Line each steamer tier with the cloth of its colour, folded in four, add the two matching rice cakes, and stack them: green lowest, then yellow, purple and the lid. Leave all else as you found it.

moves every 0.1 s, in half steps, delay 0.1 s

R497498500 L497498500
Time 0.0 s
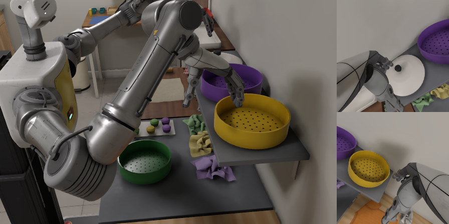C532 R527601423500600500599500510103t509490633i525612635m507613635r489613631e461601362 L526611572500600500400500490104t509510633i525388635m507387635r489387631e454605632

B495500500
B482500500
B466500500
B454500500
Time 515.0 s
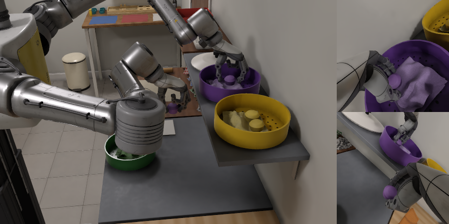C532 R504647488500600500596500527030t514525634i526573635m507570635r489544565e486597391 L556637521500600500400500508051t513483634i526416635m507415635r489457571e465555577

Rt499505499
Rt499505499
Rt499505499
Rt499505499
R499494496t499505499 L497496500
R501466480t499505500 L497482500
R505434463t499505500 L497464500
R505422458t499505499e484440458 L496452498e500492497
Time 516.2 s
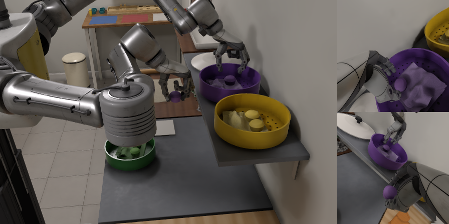C532 R507629478500600501596500527030t514525634i526573635m507570635r489544565e482583381 L555625521501600500400500508051t513483634i526416635m507415635r489457571e461548578

R547444495t499505499 L463446555t500501500i500499500
R552460510499502499500t499505499 L453462561499510501500m500499500
R554474521499502499500t499505499 L446474562500518500500e449488560
R558484537t499505499 L439484566501524501500t500502500i500498500m500498500e444494564
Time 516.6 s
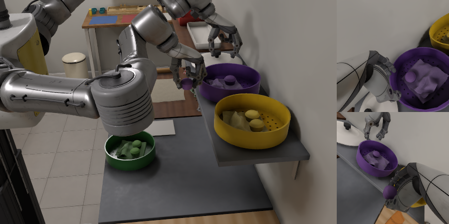C532 R517617477500600501597500524030t514525634i526573635m507570635r489544565e481576382 L548615532501600500401501510052t513483634i526415635m507415635r489457571e452542588

R561488544t499505499 L436488566501524501500i500499500e440498565
R563490551t499505499 L436490558499524501500t500502500i500498500m500498500e442502558
R564492553t499505499 L440494547499524501500
R565498551501502499500t499505499 L447496534501522501500
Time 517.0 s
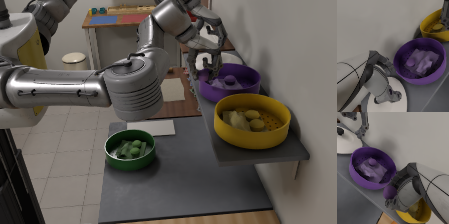C532 R530614486499600500597501524030t514525634i526573635m507570635r489544565e485575392 L536612545501600500404501527055t513485634i526414635m507413635r489457571e439541602

R567500553501504499500t499505499 L455498522501518501500
R569504556500504497500t499505499e517506582 L461500514500516503500
R568508554500504497500t499505499e513502583 L464500511500516503500
R557510548500506497500t499505499 L473498509500516500500
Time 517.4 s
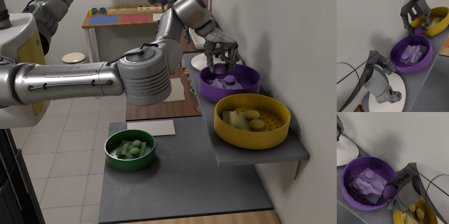C532 R545615497499600500598501522030t514525634i526573635m507570635r489544565e489576408 L526612551501600500408501540057t513486634i526413635m507412635r489457571e430542609

R545514538t499505499 L480496505500514500500
R530522524502504496500t499505499 L489496499500510500500
R521536511t499505499
R512552505t499505499 L497498494
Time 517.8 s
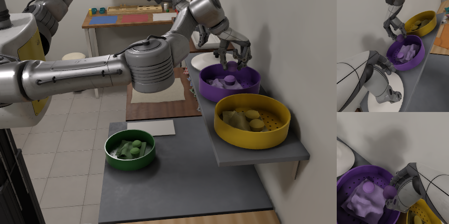C532 R555618506499600499598501519030t514525634i526573635m507570635r489544565e491577420 L522612553501600500413501549057t513486634i526413635m507412635r489457571e426543612

R508560503t499505499
R503540500t499505499
R497514500t499505499
Rt499505499
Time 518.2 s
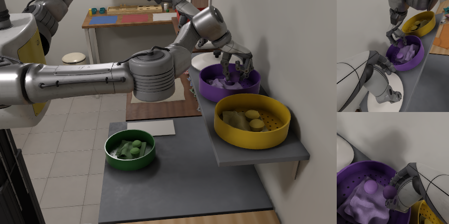C532 R558628507500600500598500518030t514525634i526573635m507570635r489544565e491584422 L522612552501600500413501549057t513486634i526413635m507412635r489457571e426543612

Rt499505499
Rt499505499
Rt499505499
R499498496t499505499 L499500496
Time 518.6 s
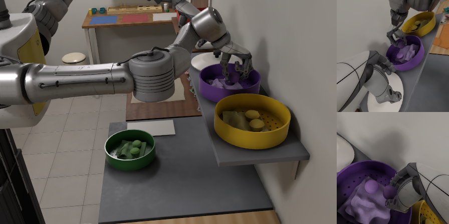C532 R557628508500600500598500518030t514525634i526573635m507570635r489544565e491584422 L522612553501600500413501549057t513486634i526413635m507412635r489457571e426543612

R497498494t499505499 L500500494
R497498494t499505499
Rt499505499
Rt499505499
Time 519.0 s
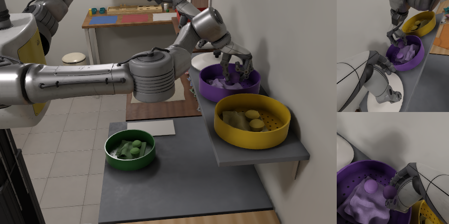C532 R558629507500600500598500518030t514525634i526573635m507570635r489544565e491584422 L523612552501600500413501549057t513486634i526413635m507412635r489457571e427544612

Rt499505499
R497504497t499505499
R496516498t499505499
R496524498t499505499
R496524498t499505499
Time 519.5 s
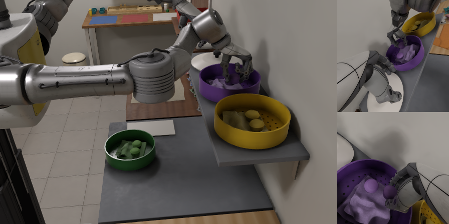C532 R558630507500600500598500518030t514525634i526573635m507570635r489544565e491585421 L523612552501600500413501549057t513486634i526413635m507412635r489457571e427544612

R496520498t499505499
R496516498t499505499
R497512497t499505499
R497510497t499505499
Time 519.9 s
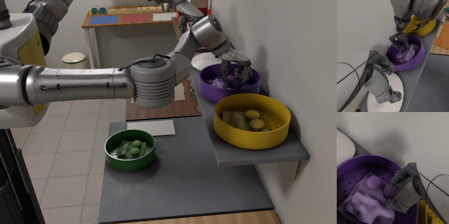C532 R557635508500600500598500518030t514525634i526573635m507570635r489544565e491588421 L523612552501600500413501549057t513486634i526413635m507412635r489457571e427544612

R497508497t499505499e500502506
Rt499505499
Rt499505499
hold
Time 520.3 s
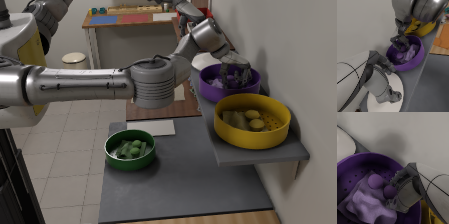C532 R557637507500600500598500518030t514525634i526573635m507570635r489544565e491589421 L523612552501600500413501549057t513486634i526413635m507412635r489457571e427543612

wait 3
Ri500499500m500498500
Rt500503500i500501500m500501500r500500503
Rt500501500i500502500m500505500r500499505
Rt500500501i500503500m500505499r500499506
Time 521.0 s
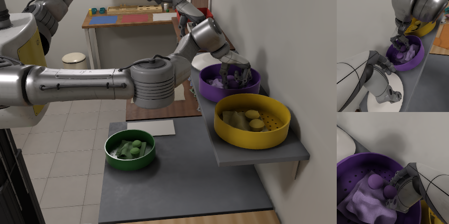C532 R557637507500600500598500518030t514525634i526573635m507571636r489544566e491589421 L523612552501600500413501549057t513486634i526413635m507412635r489457571e427543612

Rt500499500m500505499
Rt500500499m500502500
Rt500498499i500502500m500503500
Rt499495500i500505500m500505500
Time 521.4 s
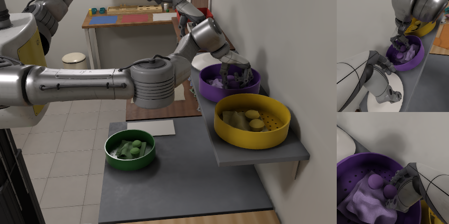C532 R557637507500600500598500518035t514525634i526576635m507576635r489543572e491589421 L523612552501600500413501549057t513486634i526413635m507412635r489457571e427543612

Rt499492500i500508500m500508500
hold
hold
Rt500499500
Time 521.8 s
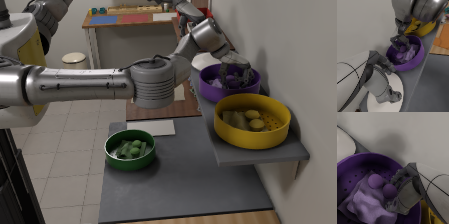C532 R557637507500600500598500518049t513518634i526583635m507583635r489543572e491589421 L523612552501600500413501549057t513486634i526413635m507412635r489457571e427543612

hold
Ri500501500
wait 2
R497480497i500501500
R497462497
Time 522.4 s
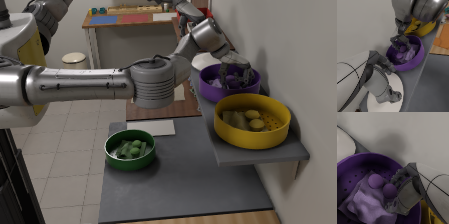C532 R557637507500600500598500518051t513517634i526584635m507584635r489543572e491589421 L523612552501600500413501549057t513486634i526413635m507412635r489457571e427543612

R497452497
R497450494500498500500
R497442481500490500500i500499500
R496436463500480500500
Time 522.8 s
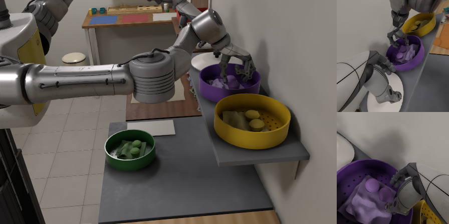C532 R558629507500600500598500519051t513517634i526585635m507584635r489543572e491584421 L523612552501600500413501549057t513486634i526413635m507412635r489457571e427543612

R496440442500476500500e493468442
R497448428501476501500t500502500i500498500m500498500
R498462423501474501500t500503500r500500499
R501476426500468500500t500505500i500498500r500500497
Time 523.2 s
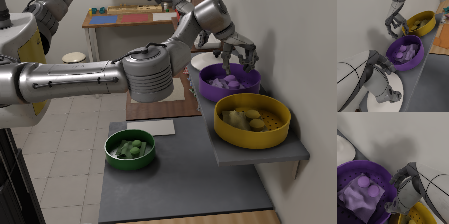C532 R557617497500600500594500534050t513517634i526584635m507584635r489543572e490578409 L523612552501600500413501549057t513486634i526413635m507412635r489457571e427543612

R502486425500466500500t500502500i500497500m500498500r500501500
R501488421500466500500t500502500i500498500r500500501
R501490415500468500500t500503500i500497500m500497500r500500499
R503492417501470501500t500502500r500500501e480500445
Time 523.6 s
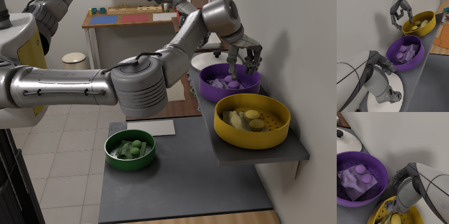C532 R558613482501600500583499555044t514521634i526581635m507582635r489544571e486578394 L523612552501600500413501549057t513486634i526413635m507412635r489457571e427543612

R501496445501480501500t500502500r500500499
R498498477t500503500i500497500m500498500r500500499
Rt500501500i500499500m500499500r500500501
Rt500499500r500500501
